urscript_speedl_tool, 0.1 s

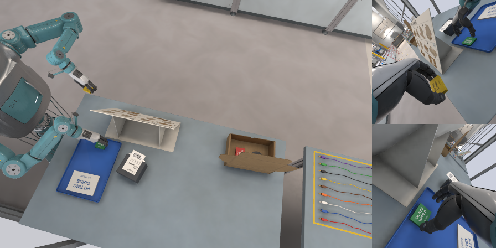R -452 1131 376, 0 100 0, 96 0 -28, 72, tips 15 3 124, 21 90 126, 4 91 125. L -526 1041 660, 0 100 0, -91 0 41, 45, tips 15 -17 124, 22 -76 125, 4 -77 125. Base. Camera 2056, 3 92 40, 100 -3 0

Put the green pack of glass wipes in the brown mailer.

speedl(in_tool([-0.006, 0.005, 0.122, 0.00, 0.00, 0.00]), a=5) # right
rq_move(62) # right
set_thumb([0.000, 0.000, 0.000]) # right
set_index([0.000, 0.000, 0.000]) # right
set_middle([0.000, 0.000, 0.000]) # right
speedl(in_tool([0.000, 0.000, 0.000, 0.00, 0.00, 0.00]), a=5) # left
rq_move(174) # left
set_thumb([0.000, 0.000, 0.000]) # left
set_index([0.000, 0.000, 0.000]) # left
set_middle([0.000, 0.000, 0.000]) # left
set_base([0.000, 0.000, 0.00])
